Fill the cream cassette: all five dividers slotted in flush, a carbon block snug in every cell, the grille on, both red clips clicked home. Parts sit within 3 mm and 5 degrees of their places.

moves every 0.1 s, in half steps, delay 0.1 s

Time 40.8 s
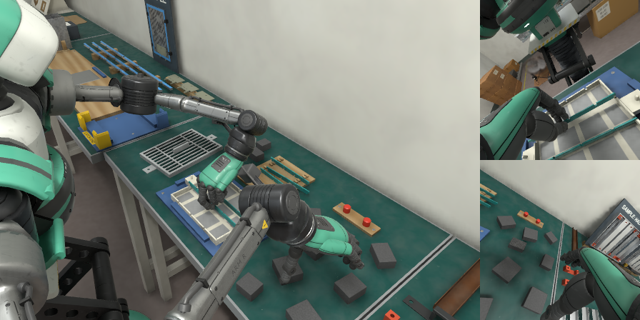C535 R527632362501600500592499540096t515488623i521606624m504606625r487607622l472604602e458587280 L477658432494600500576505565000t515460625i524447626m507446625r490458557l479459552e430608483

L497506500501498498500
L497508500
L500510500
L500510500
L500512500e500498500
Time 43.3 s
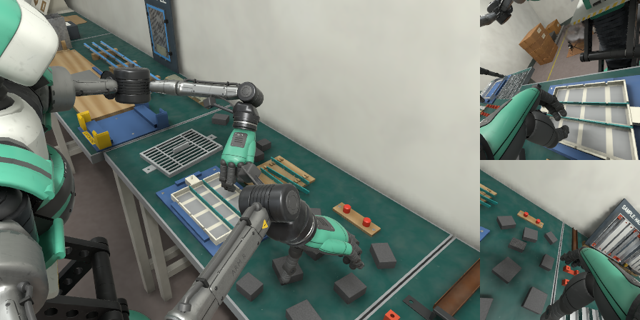C535 R527632362500600500592500540096t515488623i521606624m504606625r487607622l472604602e458587280 L490651442496600496520505598015t515468624i523438625m506438625r490459563l478460557e424605491

L542498533498416499500r500500502
L541500532498416499500r500500502l500500501
L539500531500416497500e456494533
L539500531500416497500r500501501l500501501e460488531
L539500531500416497500e470484525
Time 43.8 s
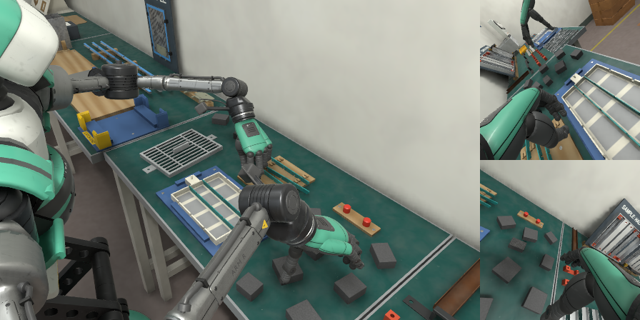C535 R527632362501600500592499540096t515488623i521606624m504606625r487607622l472604602e458587280 L501651451500600494449505586015t515468624i523438625m506438625r490459565l478460559e413606500

L539502528500416497500
L540500529501416498500
L540500529501416498500
L542500531501416498500
L545500533502416497500
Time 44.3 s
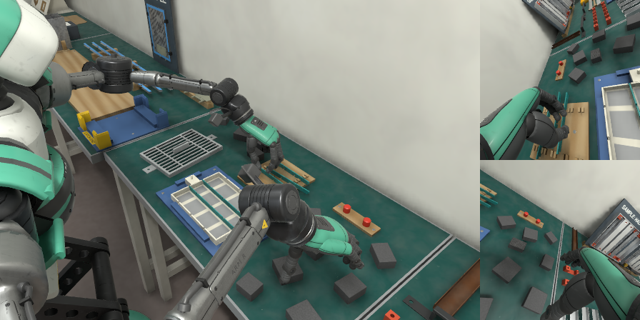C535 R527632362501600500592499540096t515488623i521606624m504606625r487607622l472604602e458587280 L512651459505600496405506530015t515468624i523438625m506438625r490460566l479461559e409602503

L547502534504416498500
L548502535503418500500
L551504535503424500500
L548508535503434500500e554500453
L542516531503444500500e550498452
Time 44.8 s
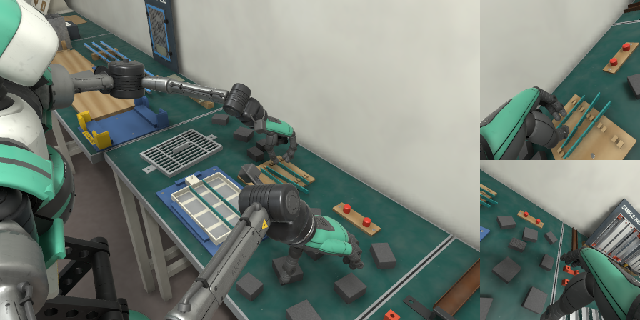C535 R527632362501600500592499540096t515488623i521606624m504606625r487607622l472604602e458587280 L524652468506600501408506462015t515468624i523438625m506438625r490460566l479461559e419603496

L529524521503460500500
L517530510503476500500
L506524505503488500500
hold
hold
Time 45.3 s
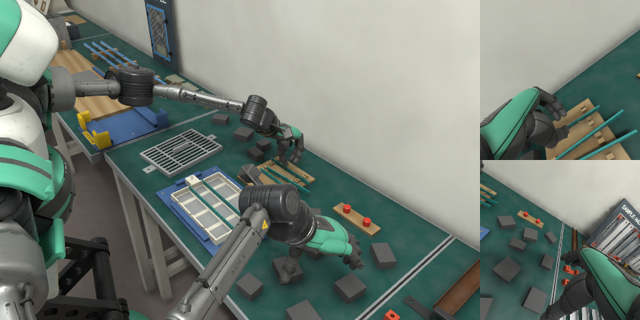C535 R527632362501600500592500540096t515488623i521606624m504606625r487607622l472604602e458587280 L529657473506600504421507440015t515468624i523438625m506438625r490460566l479461559e427604488

hold
hold
L500510497
L500520497499502502500
L500526497
L500522500
